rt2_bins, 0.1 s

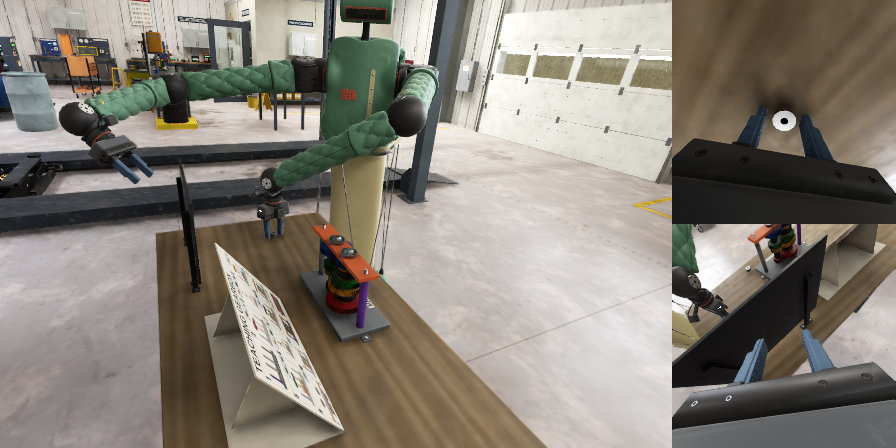R 847 -531 1053, 1 75 -66, 100 -1 0, 49. L 563 -245 771, 0 0 -100, -83 56 0, 46. Base. Camera 1712 137 1395, -89 -12 -43, -16 99 6

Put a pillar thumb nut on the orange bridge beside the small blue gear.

0 128 128 128 128 128 128 141 128 128 128 128 128 128 217 128 128 128
